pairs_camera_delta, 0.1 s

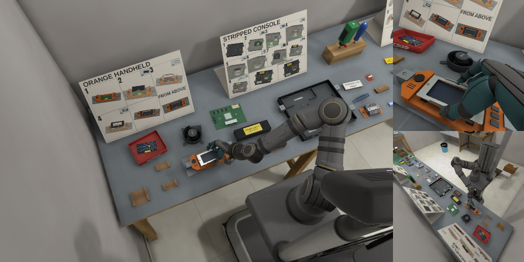R 60 101 1304, -52 56 64, -39 -83 41, 31, tips 13 8 104, 12 67 105, 5 38 53. Base. Camera 1244, -1 -46 -89

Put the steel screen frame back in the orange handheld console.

position x=+0 y=+3 z=+6 rotation rx=+0.1 ry=+0.3 rz=+0.0 grip=-15 thumb thumb_x=+1 thumb_y=+20 thumb_z=-3 index index_x=+3 index_y=-20 index_z=-4 middle middle_x=+0 middle_y=+0 middle_z=+0 | base forward=+0 left=+0 turn_left=+0.0
